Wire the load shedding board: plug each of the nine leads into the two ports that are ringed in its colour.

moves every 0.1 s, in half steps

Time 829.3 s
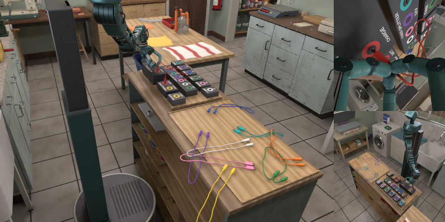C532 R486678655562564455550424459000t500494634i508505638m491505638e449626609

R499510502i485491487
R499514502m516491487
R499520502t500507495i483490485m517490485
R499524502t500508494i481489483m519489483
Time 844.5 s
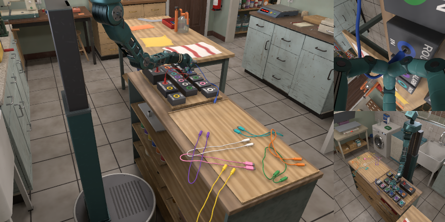C532 R540686674539565565409539517000t500491638i505503634m491505638e466639587

R501510498
R500516496
R500520496t500513491i490494492m516491486
R501524498t500514489i489493490m518490484
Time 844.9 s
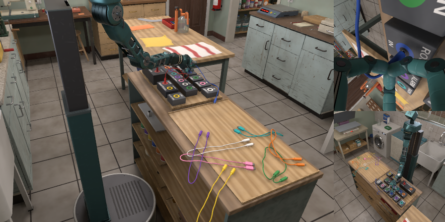C532 R540688674540564566409539517000t500491638i505503634m491505638e466639587

R501530498t500515488i487493488m519489482
hold
R499522497
hold
R501520498
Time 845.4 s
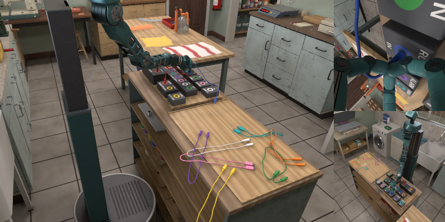C532 R540689674540564566410539517000t500491637i505503634m491505638e467638588

R501510498
R501502498
R501500498
R501500498
